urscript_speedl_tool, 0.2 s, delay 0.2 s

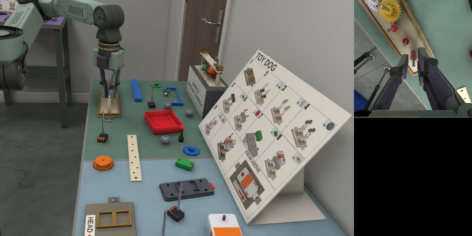R -183 436 970, 0 100 0, 94 0 -33, 17. Base. Camera 497, 5 46 89, 100 -10 0

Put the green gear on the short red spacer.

speedl(in_tool([0.121, 0.059, -0.119, -0.01, 0.00, 0.33]), a=5)
rq_move(219)
set_base([0.000, 0.000, 0.00])
